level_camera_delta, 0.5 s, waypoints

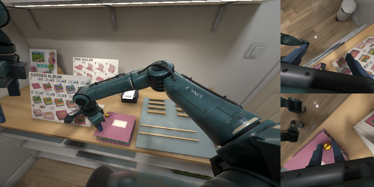R -218 439 284, 0 100 0, -77 0 64, 27. L -350 169 180, -31 93 -21, -56 0 83, 108. Base. Camera 510, 0 61 80, 100 0 0

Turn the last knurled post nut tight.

R500501500500375500500 L500501500 B500500500
